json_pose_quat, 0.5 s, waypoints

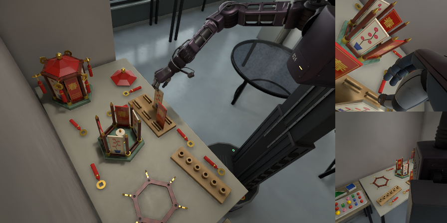R 609 -64 236, 11 -14 -98, 83 56 1, 21, tips 12 22 104, 20 57 106, 5 56 106, -8 34 55, -18 33 50. Base. Camera 626 607 910, -7 -62 -78, -99 -5 12
{"arm": {"position": [0.609, -0.064, 0.236], "rotation": [0.080, 0.468, 0.879, -0.038], "gripper": 0.021, "thumb": [0.012, 0.022, 0.104], "index": [0.020, 0.057, 0.106], "middle": [0.005, 0.056, 0.106], "ring": [-0.008, 0.034, 0.055], "little": [-0.018, 0.033, 0.050]}, "base": [0.000, 0.000, 0.000]}

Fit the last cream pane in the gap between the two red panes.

{"arm": {"position": [0.611, -0.094, 0.214], "rotation": [0.078, 0.401, 0.912, -0.034], "index": [0.020, 0.056, 0.106]}}
